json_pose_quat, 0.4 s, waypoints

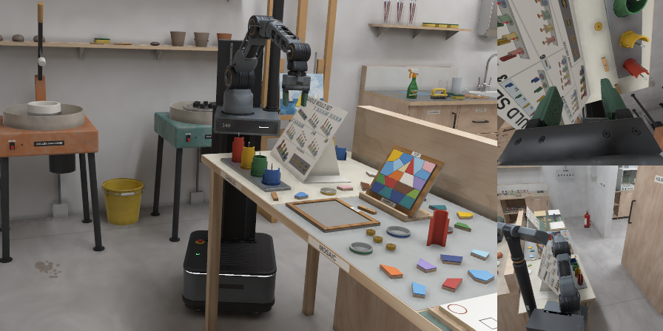R 555 213 1118, 0 0 -100, 21 -98 0, 60. Base. Camera 2606 -2 1426, -96 3 -27, 1 100 5
{"arm": {"position": [0.555, 0.213, 1.118], "rotation": [0.002, 0.994, 0.107, 0.001], "gripper": 0.060}, "base": [0.000, 0.000, 0.000]}

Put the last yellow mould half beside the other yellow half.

{"arm": {"position": [0.472, 0.320, 1.163], "rotation": [0.002, 0.999, 0.041, -0.003]}}
